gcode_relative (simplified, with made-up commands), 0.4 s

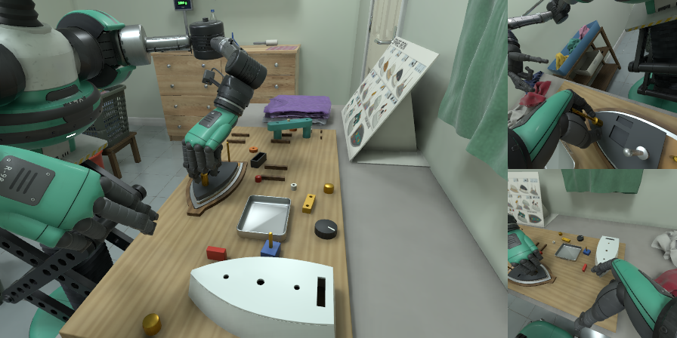R 419 -288 154, -17 57 -80, 98 2 -20, 96, tips 15 -9 124, 24 102 126, 7 103 125, -10 40 66, -21 39 60. L 447 -44 70, -4 1 -100, 56 83 -2, 13, tips 15 -27 125, 15 -66 126, 7 -45 71, -10 -41 64, -22 -40 57. Base. Camera 669 -533 364, -21 85 -48, 98 21 -4

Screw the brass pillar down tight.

T2 G91 G1 X0.3 Y0.1 Z0.8 A-0.3 B-0.1 C39.6 S13.1
T2 M100 (middle) 0.1 0.3 2.8
T2 M100 (ring) 0.0 0.5 0.9
T2 M100 (little) -0.2 0.0 1.5
